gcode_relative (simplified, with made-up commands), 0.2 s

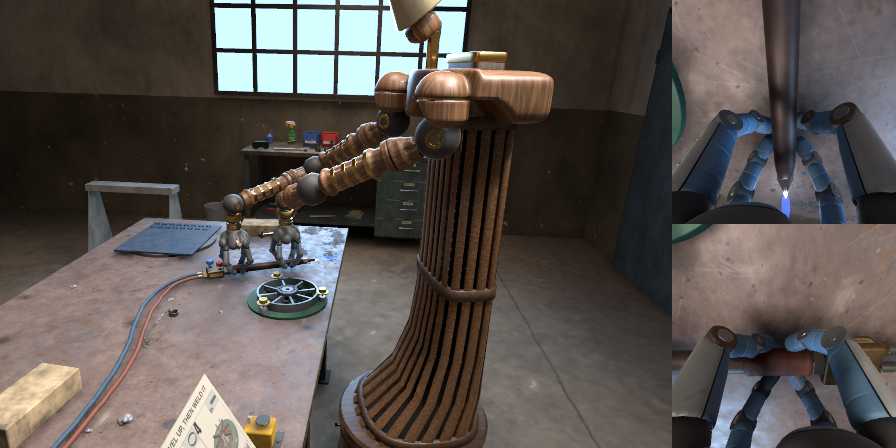R 703 -320 779, 0 1 -100, 85 -53 0, 40, tips 0 -31 177, 24 -9 174, -10 29 175, -30 9 175. L 488 -372 778, -2 0 -100, 84 -54 -2, 35, tips 0 30 177, 24 -6 176, 5 -25 176, -27 5 175. Base. Camera 571 1512 1571, -15 -94 -31, -99 15 3

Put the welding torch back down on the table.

T1 G91 G1 X0.2 Y0.7 Z-6.1 A0.1 B0.4 C-0.1 S25.9
T2 G91 G1 X0.8 Y-0.5 Z-4.8 A0.0 B0.0 C0.0 S19.8
